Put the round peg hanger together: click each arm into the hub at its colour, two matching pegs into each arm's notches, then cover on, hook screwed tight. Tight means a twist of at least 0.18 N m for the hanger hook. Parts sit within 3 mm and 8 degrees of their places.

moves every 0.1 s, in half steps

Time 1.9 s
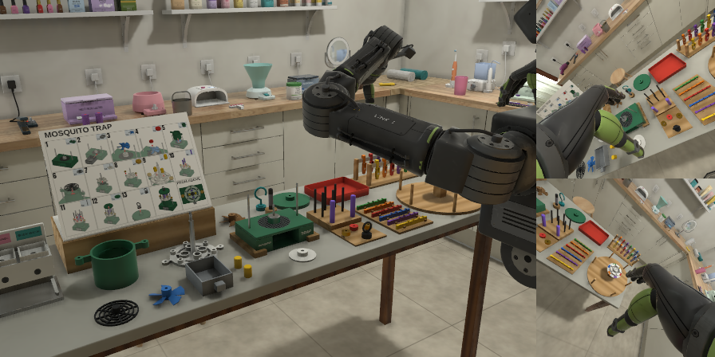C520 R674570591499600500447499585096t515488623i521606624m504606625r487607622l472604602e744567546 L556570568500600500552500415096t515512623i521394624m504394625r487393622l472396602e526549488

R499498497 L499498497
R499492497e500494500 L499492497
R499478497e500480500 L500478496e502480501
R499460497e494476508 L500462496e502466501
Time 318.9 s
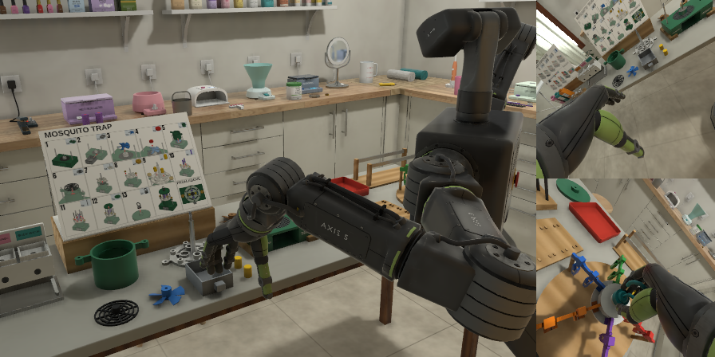C520 R645630650500600500435500576026t514527624i521569626m504567625r488563622l473564609e664525588 L485606428500600501564501423096t515512623i521394624m504394625r487393622l472396602e560577368

R496500499502606500500
R497500497500598500500t504523493i499485496m501494498e556520461
R496500499500598500500t505527491i499482495m501493498e540528484
R494500501500602498500t505529489i499480494m501492497
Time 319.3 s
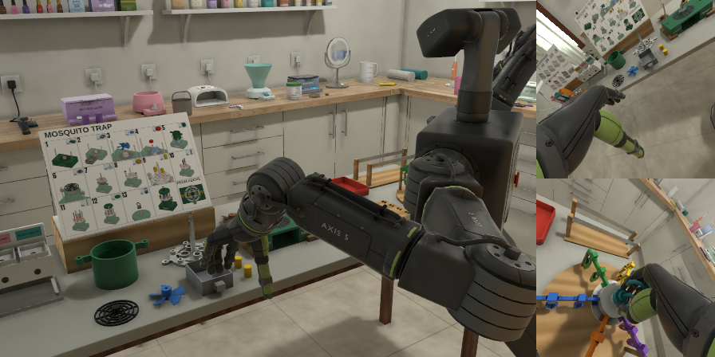C520 R645631649499600500505500600026t514528623i521570626m504567625r488563622l473564609e673528580 L486606428500600501564501423096t515512623i521394624m504394625r487393622l472396602e560577368

R493498503500608498500
R495500505500612498500t505528490
R495500505502616498500t506527490
R497498503502616498500
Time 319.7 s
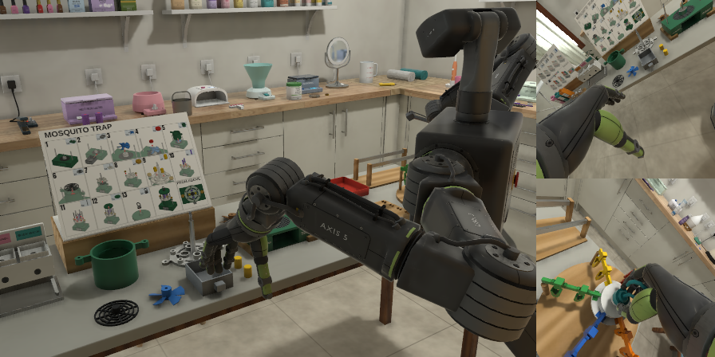C520 R644631650500600501578500563026t513528623i522570626m504567625r488563622l473564609e670535591 L485607428500600501564501423096t515512623i521394624m504394625r487393622l472396602e560577368

R497498503500616500500t506525491i499482494
R497498503500618500500t507524492i498483495
R498500502500612498500t511522493i498484496m500493498e468552552
R498498500500500500500t515521493i498486496e500500500
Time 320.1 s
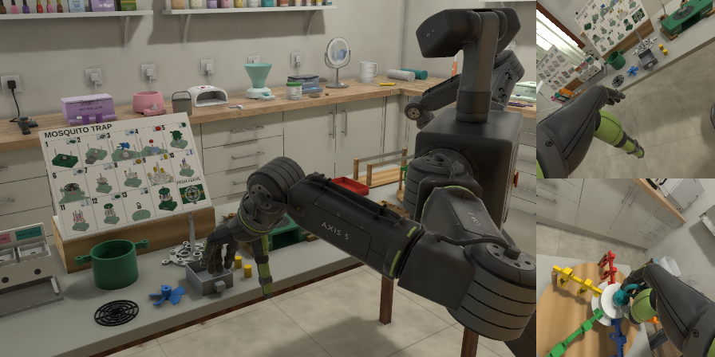C520 R645631650500600500600500492024t505529622i522567625m504568625r488563622l473564609e664546603 L486606428499600501564501423096t515512623i521394624m504394625r487393622l472396602e560577368

Rt518522493i498486496m500492497
R498498500
Rm501494498
hold
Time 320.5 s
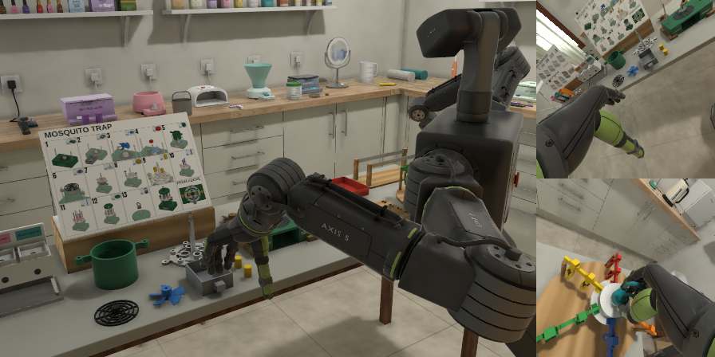C520 R645631649499600500599501514025t512528623i522569626m504566625r488563622l473564609e666544600 L486606428499600501564501423096t515512623i521394624m504394625r487393622l472396602e560577368

Rt512522493m500495498
R497500505500506500500
R498502508500514498500t513520494
R498502510500518498500i498485496
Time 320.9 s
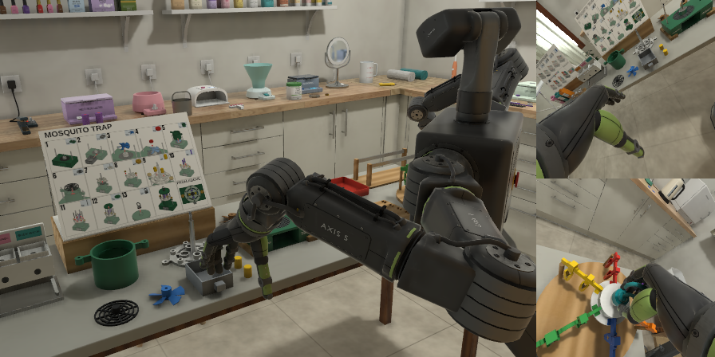C520 R645631650500600500600500508025t511528623i522569625m503566625r488563622l473564609e666545601 L485607428500600501564501423096t515512623i521394624m504394625r487393622l472396602e560577368

R496502507500518500500t515520494i498486496
R496502507500516500500
hold
Rt517521493i498485496
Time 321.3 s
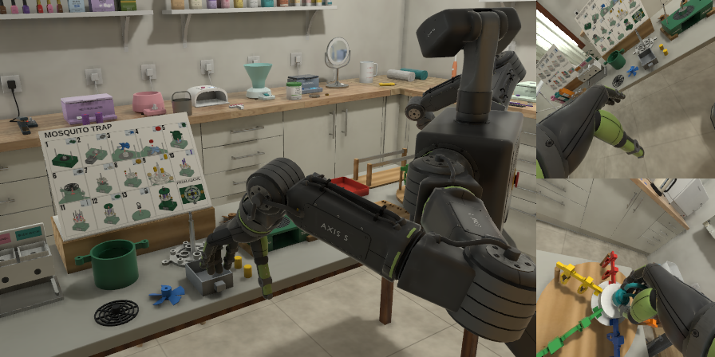C520 R645631650500600500600500500025t509528623i522569625m503567625r488563622l473564609e665547603 L485607428500600501564501423096t515512623i521394624m504394625r487393622l472396602e560577368

Rt518523493
R500500502500500500500t518524492i498484495m501493498
hold
hold
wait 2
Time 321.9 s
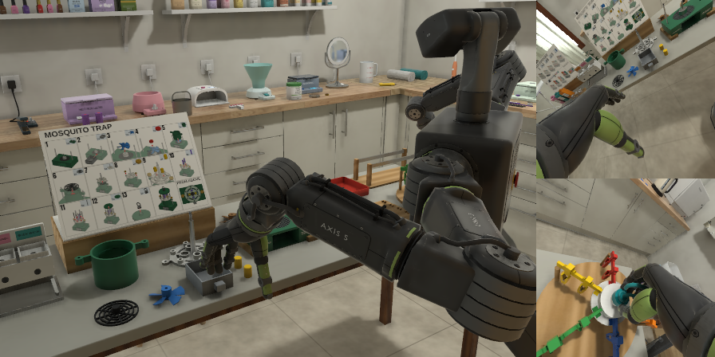C520 R645631650500600499600500501025t510528623i522569625m504567625r488563622l473564609e665546603 L485607428500600501564501423096t515512623i521394624m504394625r487393622l472396602e560577368

R500500502500500500500
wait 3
Rt512516496i498489497m500495498
Rt503504500i499497500m500499500
Rt500498500i500502500m500502500r500502500l500502500
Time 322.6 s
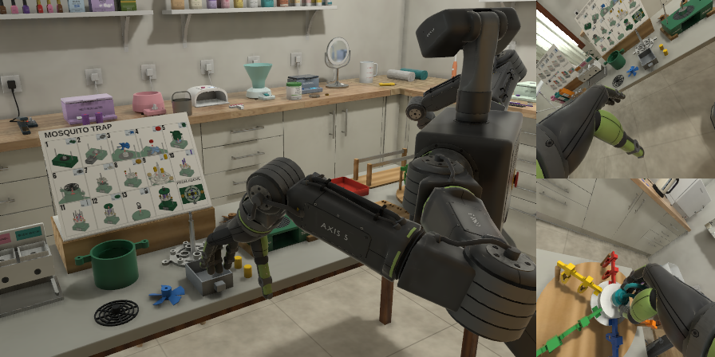C520 R645630650500600500600500502027t509526624i522569626m504567625r488563622l473564609e666546602 L485606428500600501564501423096t515512623i521394624m504394625r487393622l472396602e560577368

R498500502t501497500i500504500m500504500r500504500l500504500
Rt502493500i500507500m500507500r500509500l500509500
Rt505482500i500516500m500515500r500518500l499519500
Rt504485500i500511500r500516500l500517500
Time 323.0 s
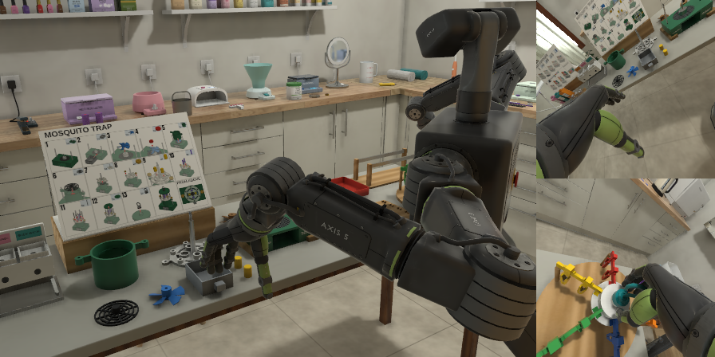C520 R645631650500600500600500501051t512514624i522581626m504579625r488577622l472580610e666546602 L486606428499600501564501423096t515512623i521394624m504394625r487393622l472396602e560577368

Rt503491501m500508500r500511500
Ri499500500
Rt501501501
R498494502t501501500
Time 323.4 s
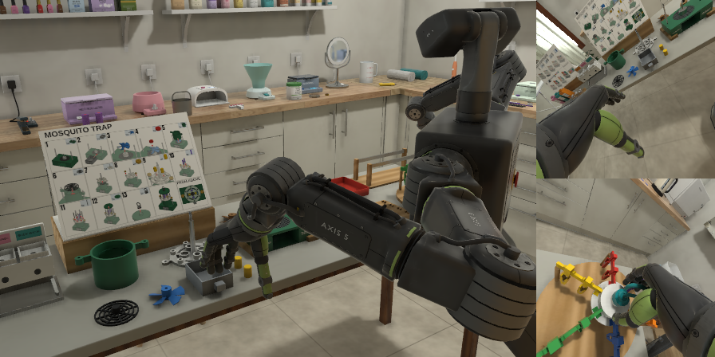C520 R645631650500600499600500501059t514510625i521583626m504583625r488583622l473586609e665546602 L486606428499600501564501423096t515512623i521394624m504394625r487393622l472396602e560577368

R497482503502504500500
R497462505
R497432503
R496410501
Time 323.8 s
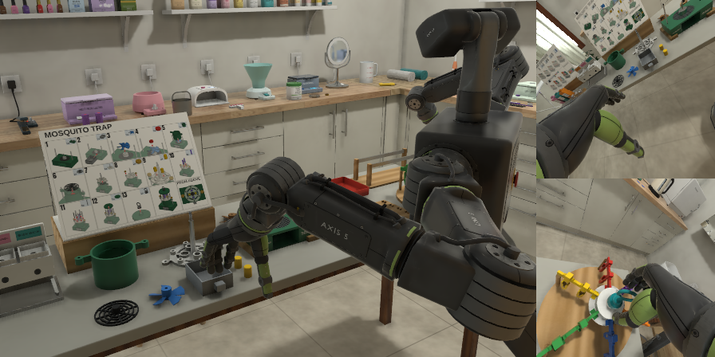C520 R644620651500600501600500499059t515510625i521583626m504583625r488584622l473586609e666543600 L486606428499600501564501423096t515512623i521394624m504394625r487393622l472396602e560577368

R495404497500496500500
R485410493498484500500
R465428482498460500500
R447444472498434500500
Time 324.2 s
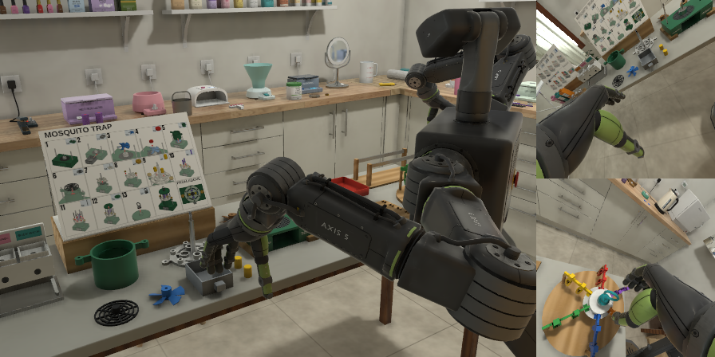C520 R640602648500600500598500521059t515510625i521583626m504583625r488584622l473586609e668535594 L486606428499600501564501423096t515512623i521394624m504394625r487393622l472396602e560577368

R432458465500416500500
R427466461500408500500
R431472462498414500500
R441478469498428500500
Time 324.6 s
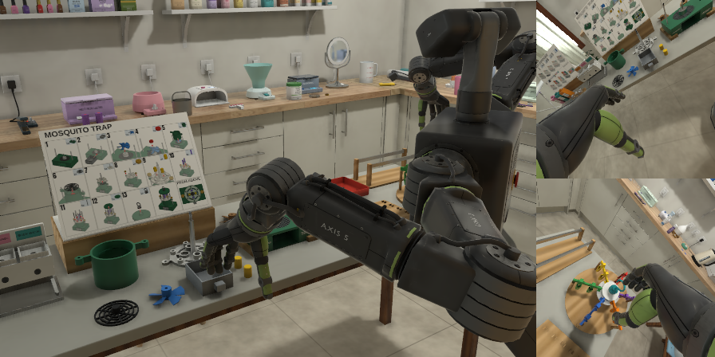C520 R625595639501600500566499575059t515510625i521583626m504583625r488584622l473586609e673532585 L486607428500600501564501423096t515512623i521394624m504394625r487393622l472396602e560577368

R459484481500450500500
R475490490500472502500
R488496497498488502500
hold
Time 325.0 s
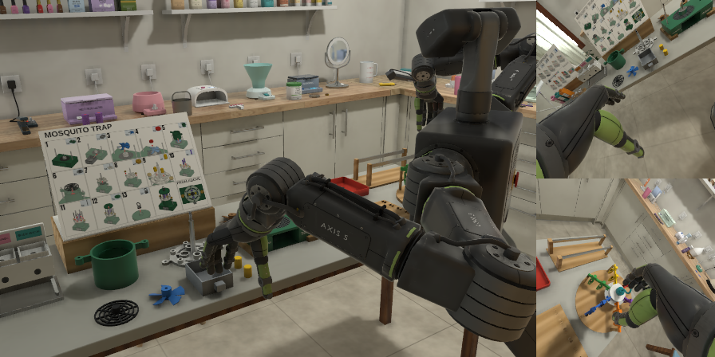C520 R621593637501600500550500586059t515510625i521583626m504583625r488584622l473586609e676534583 L485606428500600501564501423096t515512623i521394624m504394625r487393622l472396602e560577368

hold
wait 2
R500502502
R499502504
hold
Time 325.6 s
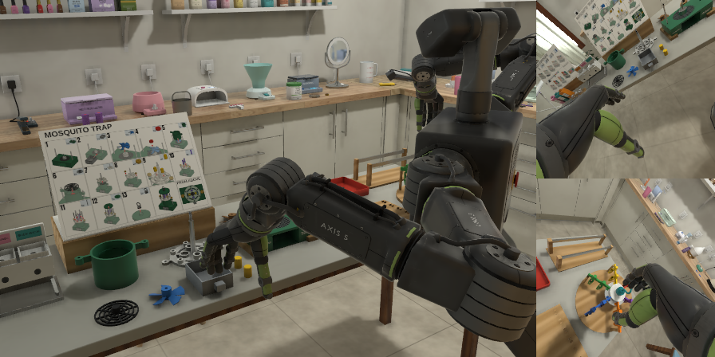C520 R621594637500600500551500586059t515510625i521583626m504583625r488584622l473586609e676534583 L485606428500600501564501423096t515512623i521394624m504394625r487393622l472396602e560577368

R498500502
hold
hold
hold
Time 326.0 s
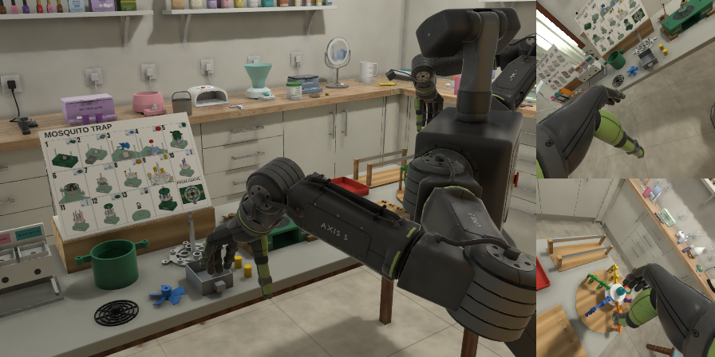C520 R621594637500600500551500586059t515510625i521583626m504583625r488584622l473586609e676534583 L485606428500600501564501423096t515512623i521394624m504394625r487393622l472396602e560577368

hold
hold
hold
hold
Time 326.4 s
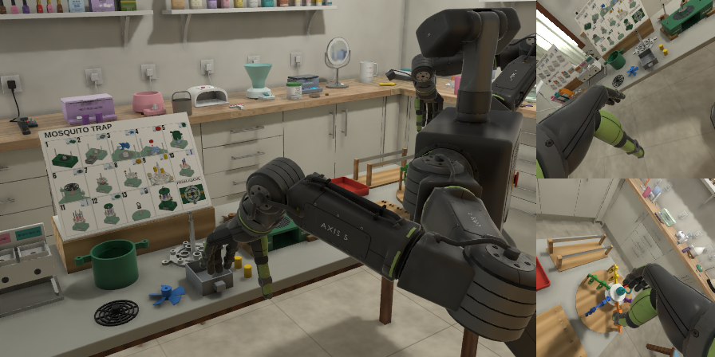C520 R621594637500600500551500586059t515510625i521583626m504583625r488584622l473586609e676534583 L485606428500600501564501423096t515512623i521394624m504394625r487393622l472396602e560577368

done
